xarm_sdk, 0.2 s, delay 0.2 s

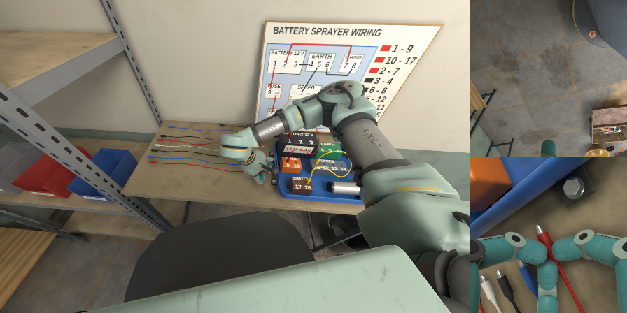R 430 -187 6, 11 -52 -85, -17 83 -53, 7, tips 0 -10 131, 11 6 133, -11 5 132. L 220 384 325, 0 0 -100, 0 -100 0, 142, tips 0 82 147, 71 -41 147, -71 -41 147. Base. Head -10 50. Camera 100 -11 529, 63 -11 -77, -17 -99 0
right.set_servo_cartesian([430.2, -187.4, 5.7, -147.8, -0.1, -168.5])
right.set_gripper_position(43)
right.move_thumb(0.0, -10.4, 130.6)
right.move_index(11.2, 5.9, 132.8)
right.move_middle(-10.7, 4.8, 132.2)
left.set_servo_cartesian([219.8, 384.2, 325.5, 180.0, 0.1, 0.0])
left.set_gripper_position(850)
left.move_thumb(0.0, 82.0, 146.6)
left.move_index(71.1, -41.0, 146.5)
left.move_middle(-71.1, -41.0, 146.5)
base.move(0.0, 0.0, 0.0)
head.move(-9.9, 50.1)

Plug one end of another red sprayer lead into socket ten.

right.set_servo_cartesian([431.1, -187.5, 19.2, -147.8, 0.0, -168.4])
right.set_gripper_position(0)
right.move_thumb(0.0, -8.4, 129.9)
right.move_index(3.2, 1.9, 127.8)
right.move_middle(-3.7, 1.8, 128.3)
left.set_servo_cartesian([219.9, 384.3, 325.4, 180.0, 0.2, 0.0])
base.move(0.2, -0.1, 0.0)
